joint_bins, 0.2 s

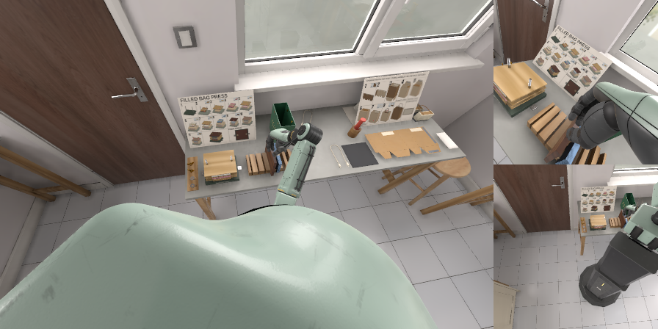R joints -11 19 95 32 -93 -38, 581 221 916, -14 6 -99, 51 86 -2, 14, tips 19 40 149, 31 73 150, 8 73 150, -13 49 80. Torso joints 697. Base. Head 34 60. Camera 85 38 1661, 42 28 -86, 56 -83 0

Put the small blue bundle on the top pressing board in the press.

140 137 102 141 137 153 31 128 128 128 128 128 128 128 128 128 128 128 128 128 128 128 128 128 128
